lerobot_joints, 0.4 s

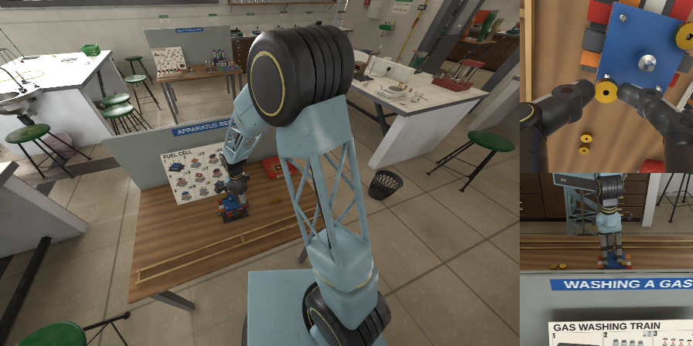R joints -31 27 1 120 -1 32 3, 532 289 913, 0 0 -100, 87 49 0, 21, tips 0 -24 175, 30 94 176, 0 21 177, -30 95 176. Torso joints 492. Camera 21 201 1644, 69 -2 -73, -3 -100 0
{"j1.pos": -30.8, "j2.pos": 27.4, "j3.pos": 0.9, "j4.pos": 120.1, "j5.pos": -1.2, "j6.pos": 32.3, "j7.pos": 3.3, "grip.pos": 14, "thumb_x.pos": 0.0, "thumb_y.pos": -23.6, "thumb_z.pos": 175.4, "index_x.pos": 30.3, "index_y.pos": 94.1, "index_z.pos": 176.4, "middle_x.pos": 0.0, "middle_y.pos": 20.6, "middle_z.pos": 177.3, "ring_x.pos": -30.3, "ring_y.pos": 94.5, "ring_z.pos": 176.0, "t1.pos": 492.1}

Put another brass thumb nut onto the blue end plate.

{"j1.pos": -30.5, "j2.pos": 27.4, "j3.pos": 1.2, "j4.pos": 120.2, "j5.pos": -0.7, "j6.pos": 31.9, "j7.pos": 1.4, "grip.pos": 4, "thumb_x.pos": 0.0, "thumb_y.pos": -17.7, "thumb_z.pos": 173.8, "index_x.pos": 30.3, "index_y.pos": 94.0, "index_z.pos": 176.4, "middle_x.pos": 0.0, "middle_y.pos": 10.4, "middle_z.pos": 174.1, "ring_x.pos": -30.3, "ring_y.pos": 94.1, "ring_z.pos": 176.2, "t1.pos": 491.9}
